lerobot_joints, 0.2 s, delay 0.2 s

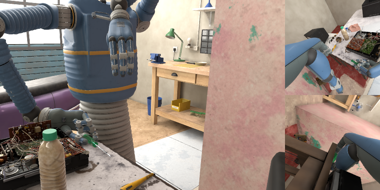R joints 83 57 10 111 -91 76 -108, 480 -382 16, 98 2 -19, -2 100 1, 10, tips 26 50 197, 29 102 199, 11 71 102, -18 61 94. L joints 133 -7 62 110 79 44 -83, 482 -237 318, 0 0 -100, -86 50 0, 154, tips 26 17 196, 37 -167 198, 7 -168 200, -22 -169 194. Torso joints 335. Camera 1344 -842 464, -72 64 -25, 66 75 2
{"right_j1.pos": 83.4, "right_j2.pos": 57.1, "right_j3.pos": 9.9, "right_j4.pos": 111.0, "right_j5.pos": -90.5, "right_j6.pos": 76.0, "right_j7.pos": -108.0, "right_grip.pos": 7, "right_thumb_x.pos": 26.2, "right_thumb_y.pos": 50.4, "right_thumb_z.pos": 197.2, "right_index_x.pos": 29.3, "right_index_y.pos": 101.7, "right_index_z.pos": 199.2, "right_middle_x.pos": 11.2, "right_middle_y.pos": 71.0, "right_middle_z.pos": 101.7, "right_ring_x.pos": -18.2, "right_ring_y.pos": 60.9, "right_ring_z.pos": 94.4, "left_j1.pos": 133.5, "left_j2.pos": -7.5, "left_j3.pos": 62.3, "left_j4.pos": 110.0, "left_j5.pos": 79.4, "left_j6.pos": 43.6, "left_j7.pos": -83.1, "left_grip.pos": 100, "left_thumb_x.pos": 26.4, "left_thumb_y.pos": 17.3, "left_thumb_z.pos": 196.4, "left_index_x.pos": 37.1, "left_index_y.pos": -167.0, "left_index_z.pos": 198.5, "left_middle_x.pos": 7.1, "left_middle_y.pos": -167.7, "left_middle_z.pos": 199.6, "left_ring_x.pos": -22.1, "left_ring_y.pos": -168.5, "left_ring_z.pos": 193.7, "t1.pos": 334.9}

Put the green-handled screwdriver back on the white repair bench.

{"right_j1.pos": 83.4, "right_j2.pos": 57.1, "right_j3.pos": 9.9, "right_j4.pos": 111.0, "right_j5.pos": -90.5, "right_j6.pos": 76.0, "right_j7.pos": -108.1, "right_grip.pos": 9, "right_thumb_x.pos": 26.2, "right_thumb_y.pos": 47.0, "right_thumb_z.pos": 197.2, "right_index_x.pos": 28.3, "right_index_y.pos": 104.7, "right_index_z.pos": 199.2, "right_middle_x.pos": 11.2, "right_middle_y.pos": 70.5, "right_middle_z.pos": 104.6, "right_ring_x.pos": -18.2, "right_ring_y.pos": 61.3, "right_ring_z.pos": 96.5, "left_j1.pos": 133.5, "left_j2.pos": -7.5, "left_j3.pos": 62.3, "left_j4.pos": 110.0, "left_j5.pos": 79.4, "left_j6.pos": 43.6, "left_j7.pos": -83.1, "left_grip.pos": 100, "left_thumb_x.pos": 26.4, "left_thumb_y.pos": 17.3, "left_thumb_z.pos": 196.4, "left_index_x.pos": 37.1, "left_index_y.pos": -167.0, "left_index_z.pos": 198.5, "left_middle_x.pos": 7.1, "left_middle_y.pos": -167.7, "left_middle_z.pos": 199.6, "left_ring_x.pos": -22.1, "left_ring_y.pos": -168.5, "left_ring_z.pos": 193.7, "t1.pos": 334.9}
